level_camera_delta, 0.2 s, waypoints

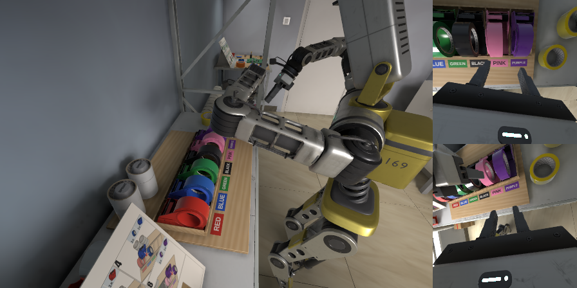R 231 349 810, -55 82 -14, 14 26 95, 34. L 71 404 724, -33 94 14, 38 0 92, 60. Base. Camera 605, 0 59 80, 100 -1 0

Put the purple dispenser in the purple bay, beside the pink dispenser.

R500499499 L535490480499500499500 B500500500
